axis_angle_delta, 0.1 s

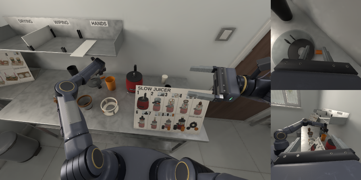R 341 -175 1198, 26 95 -16, 95 -23 19, 110. L 739 427 858, 45 40 -80, 67 -74 1, 45. Base. Head 6 48. Camera 51 9 1448, 66 7 -75, 10 -99 0

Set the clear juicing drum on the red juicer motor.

right position: 0.0 0.0 0.0; rotation: 0.03 1.00 0.04 0.1
left position: 0.0 0.0 0.0; rotation: -0.19 0.98 0.00 0.1; gripper: 0.5
base: 0.0 0.0 0.0
